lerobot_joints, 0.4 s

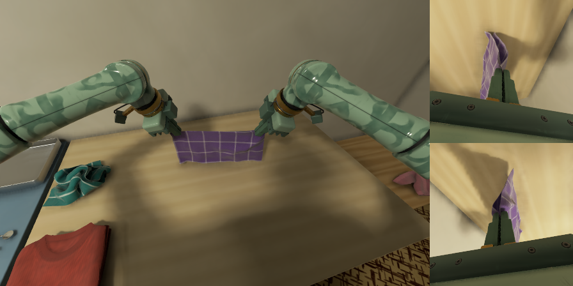R joints 85 35 -64 91 100 -95 -13, 627 -133 938, 34 30 -89, -93 1 -36, 2. L joints 93 34 -76 90 101 -86 -12, 628 115 938, 34 -31 -89, 93 3 35, 2. Torso joints 240. Base. Head 0 42. Camera 193 0 1281, 74 0 -67, 0 -100 0
{"right_j1.pos": 85.5, "right_j2.pos": 34.6, "right_j3.pos": -64.3, "right_j4.pos": 91.4, "right_j5.pos": 99.9, "right_j6.pos": -94.6, "right_j7.pos": -12.9, "right_grip.pos": 2, "left_j1.pos": 93.3, "left_j2.pos": 34.4, "left_j3.pos": -76.0, "left_j4.pos": 90.5, "left_j5.pos": 101.2, "left_j6.pos": -85.6, "left_j7.pos": -11.8, "left_grip.pos": 2, "t1.pos": 240.1, "forward.pos": 0.0, "left.pos": 0.0, "turn_left.pos": 0.0, "pan.pos": 0.0, "tilt.pos": 42.0}

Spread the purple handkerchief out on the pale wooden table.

{"right_j1.pos": 74.7, "right_j2.pos": 41.9, "right_j3.pos": -63.7, "right_j4.pos": 109.5, "right_j5.pos": 76.4, "right_j6.pos": -82.8, "right_j7.pos": -8.9, "right_grip.pos": 0, "left_j1.pos": 85.3, "left_j2.pos": 41.6, "left_j3.pos": -77.5, "left_j4.pos": 108.7, "left_j5.pos": 75.2, "left_j6.pos": -75.5, "left_j7.pos": -3.1, "left_grip.pos": 0, "t1.pos": 239.8, "forward.pos": 0.3, "left.pos": -0.2, "turn_left.pos": 0.0, "pan.pos": 0.0, "tilt.pos": 42.0}
